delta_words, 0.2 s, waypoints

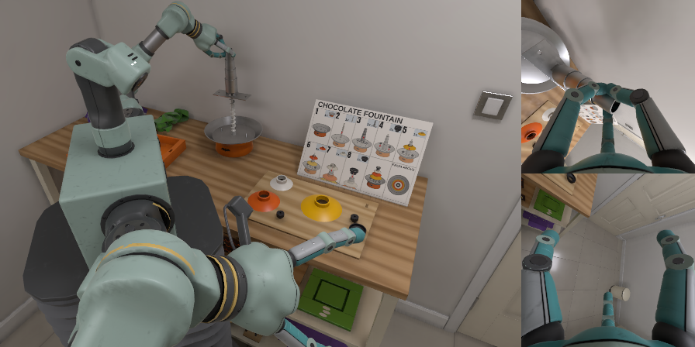R 72 373 270, 69 57 44, 70 -36 -62, 142, tips 0 -82 147, 71 41 147, -71 41 147. L -130 401 1321, 59 62 51, 7 -67 74, 17, tips 0 3 146, 6 -5 146, -33 -20 146. Camera 820, 0 59 81, 100 0 0

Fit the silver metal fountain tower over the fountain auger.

R near 1 cw 1 L down 64 near 1 cw 1 close 3t500482488i478515483m524514491
